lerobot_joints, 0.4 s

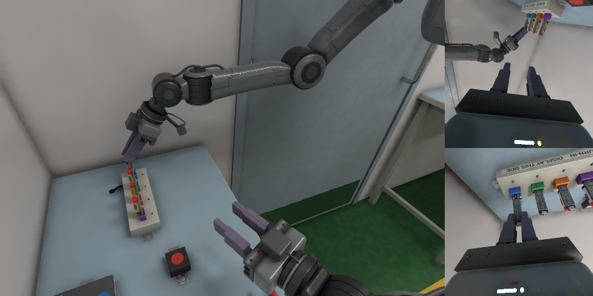R joints 39 4 12 52 -3 -55 -7, 753 -349 111, 59 -3 -81, 5 100 1, 16. L joints 38 13 -33 47 -51 30 15, 625 -10 173, 32 -95 -1, 94 32 -12, 36. Torso joints 528. Base. Camera 767 232 547, -36 -71 -61, -90 44 2
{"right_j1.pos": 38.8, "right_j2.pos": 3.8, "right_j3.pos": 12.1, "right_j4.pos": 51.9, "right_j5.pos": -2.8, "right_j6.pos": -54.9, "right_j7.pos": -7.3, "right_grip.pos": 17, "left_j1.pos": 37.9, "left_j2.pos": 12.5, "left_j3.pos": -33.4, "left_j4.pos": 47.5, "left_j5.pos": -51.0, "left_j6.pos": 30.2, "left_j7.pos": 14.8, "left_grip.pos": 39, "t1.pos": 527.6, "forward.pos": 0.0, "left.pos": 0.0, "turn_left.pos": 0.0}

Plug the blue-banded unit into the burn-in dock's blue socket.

{"right_j1.pos": 38.8, "right_j2.pos": 3.8, "right_j3.pos": 12.1, "right_j4.pos": 50.5, "right_j5.pos": -2.8, "right_j6.pos": -53.6, "right_j7.pos": -7.4, "right_grip.pos": 0, "left_j1.pos": 37.8, "left_j2.pos": 12.6, "left_j3.pos": -33.4, "left_j4.pos": 47.6, "left_j5.pos": -51.0, "left_j6.pos": 30.2, "left_j7.pos": 14.8, "left_grip.pos": 39, "t1.pos": 527.6, "forward.pos": 0.0, "left.pos": -0.2, "turn_left.pos": 0.0}
